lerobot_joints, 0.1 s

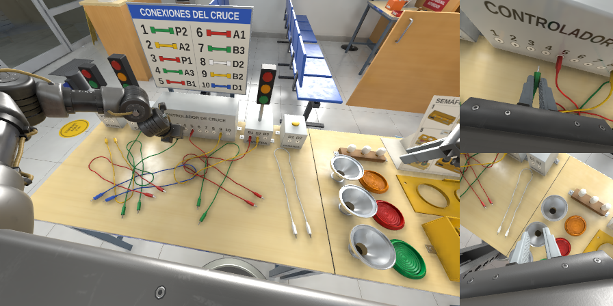R joints 143 71 -124 127 -68 18 -76, 441 -375 296, 30 30 -91, 71 -71 0, 26. L joints 93 46 -114 106 -50 -32 -36, 610 322 79, 55 2 -84, 3 -100 -1, 12. Torso joints 728. Base. Camera 125 11 618, 62 10 -78, 16 -99 0
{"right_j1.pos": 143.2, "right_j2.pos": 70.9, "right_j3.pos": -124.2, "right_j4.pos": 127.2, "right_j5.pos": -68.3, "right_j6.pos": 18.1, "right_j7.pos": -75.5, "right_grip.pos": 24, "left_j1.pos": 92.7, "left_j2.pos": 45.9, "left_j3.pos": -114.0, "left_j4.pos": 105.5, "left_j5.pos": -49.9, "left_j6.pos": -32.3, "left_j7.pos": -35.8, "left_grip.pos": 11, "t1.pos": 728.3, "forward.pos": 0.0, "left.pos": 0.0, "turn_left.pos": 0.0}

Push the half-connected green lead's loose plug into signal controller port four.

{"right_j1.pos": 143.4, "right_j2.pos": 70.9, "right_j3.pos": -124.2, "right_j4.pos": 127.3, "right_j5.pos": -68.4, "right_j6.pos": 18.1, "right_j7.pos": -75.4, "right_grip.pos": 24, "left_j1.pos": 90.2, "left_j2.pos": 44.0, "left_j3.pos": -113.8, "left_j4.pos": 100.6, "left_j5.pos": -45.2, "left_j6.pos": -31.1, "left_j7.pos": -41.3, "left_grip.pos": 0, "t1.pos": 728.1, "forward.pos": -0.1, "left.pos": 0.0, "turn_left.pos": 0.0}
